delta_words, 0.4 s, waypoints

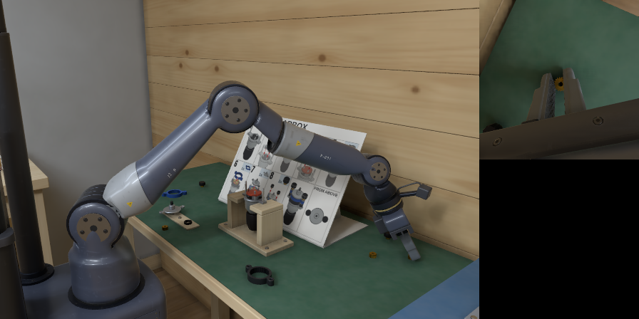R 396 475 863, 49 87 -8, -17 0 -98, 13. Base. Camera 492, 0 28 96, 100 1 0

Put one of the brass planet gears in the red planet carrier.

R left 84 up 101 away 10 cw 9 close 13 B500500500
